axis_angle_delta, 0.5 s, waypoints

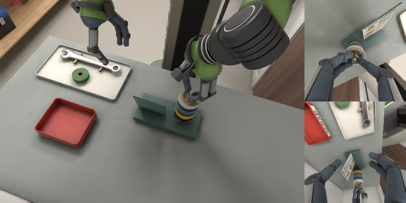R 511 -296 184, 12 26 -96, -91 42 0, 66, tips 0 -42 145, 12 41 147, -12 41 147. L 611 -84 163, 2 0 -100, -80 -60 -2, 9, tips 0 14 144, 12 -12 145, -12 -12 145. Base. Camera 922 -186 596, -53 1 -85, -7 100 5

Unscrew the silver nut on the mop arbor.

right position: 0.0 0.0 0.0; thumb: 0.0 0.0 0.0; index: 0.0 0.0 0.0; middle: 0.0 0.0 0.0
left position: 0.1 0.0 0.0; rotation: -0.01 0.02 1.00 79.5; gripper: 0.0; thumb: 0.0 -0.7 -0.2; index: 0.0 0.4 -0.1; middle: 0.0 0.4 -0.1
base: 0.0 0.0 0.0
